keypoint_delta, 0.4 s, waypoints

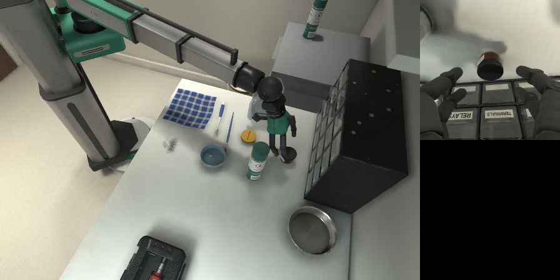R 270 761 496, 38 91 -18, 43 0 91, 78, tips 18 -47 147, 18 46 147, -18 46 147, -18 -46 147. Camera 851, 0 83 56, 100 0 0

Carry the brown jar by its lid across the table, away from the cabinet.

R498542501502498494506498502t500500500i500500500m500500500r500500500
